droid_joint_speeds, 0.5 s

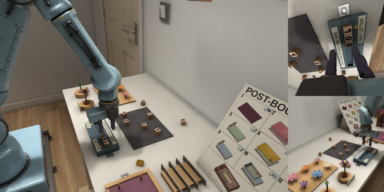R joints -15 24 -24 131 12 34 56, 427 -33 72, 0 0 -100, -100 0 0, 32. Torso joints 462. Camera 269 -642 549, 37 78 -49, 90 -43 -1

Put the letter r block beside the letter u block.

[0.21, 0.37, 0.08, -0.81, -0.18, 0.50, -0.27, 0.56, 0.000]
